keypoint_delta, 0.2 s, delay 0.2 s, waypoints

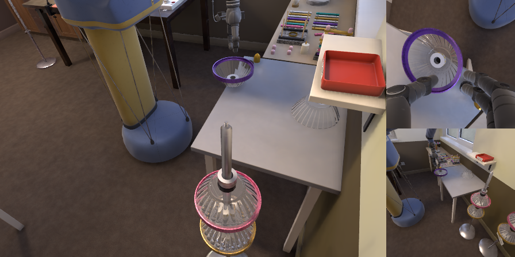R 141 614 1137, 3 97 -24, 1 24 97, 50, tips 0 -37 177, 15 35 178, -15 35 178. Base. Camera 1500, -7 71 70, 99 10 0

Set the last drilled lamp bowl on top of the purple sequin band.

R547492429513503503523499513t500500500i500500500m500500500 B500500500
